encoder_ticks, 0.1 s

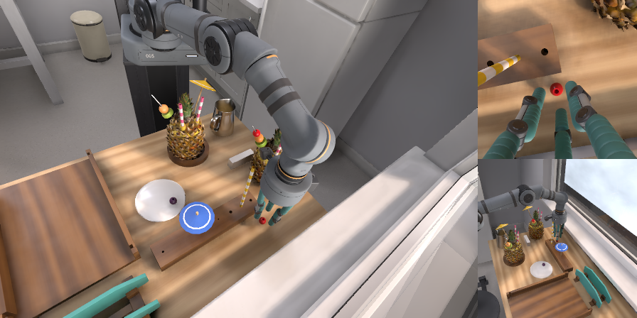R joints -5 -19 73 41 -22 80 -49, 682 222 50, -1 0 -100, -77 64 1, 32. Torso joints 775. Base. Camera 926 -19 638, -57 29 -77, 27 95 15
1987,1836,2875,2509,1792,2955,1489,32,775,0,0,2048

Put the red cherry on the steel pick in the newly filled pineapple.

1986,1837,2902,2503,1801,2928,1499,32,775,0,0,2048
